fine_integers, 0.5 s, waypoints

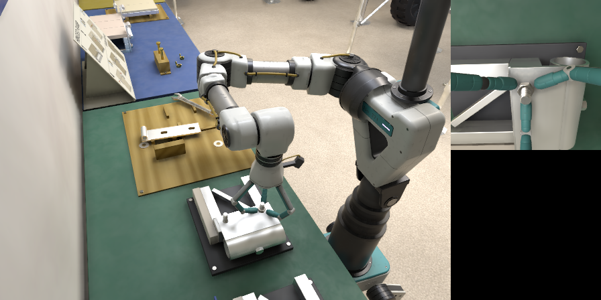R 418 41 41, 0 0 -100, 47 88 0, 25, tips 0 -19 167, 17 9 167, -17 10 168. Base. Camera 658 509 730, -21 -72 -66, -96 28 0
41753,4072,4062,-7682,-30441,-33,2524,0,-1878,16696,1658,901,16722,-1671,989,16751,0,0,0

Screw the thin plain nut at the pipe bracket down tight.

41758,4073,4062,-16201,-26955,-28,1449,0,-1535,16802,924,526,16818,-1396,886,16767,1,-3,1
